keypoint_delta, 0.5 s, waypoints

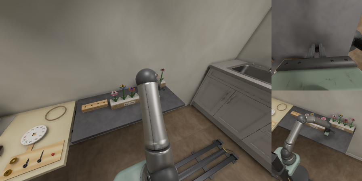R 170 653 621, 0 100 0, 39 0 -92, 14. Base. Camera 665, 0 63 78, 100 0 0

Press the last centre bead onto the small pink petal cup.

R500500500502500496498500504 B500500500
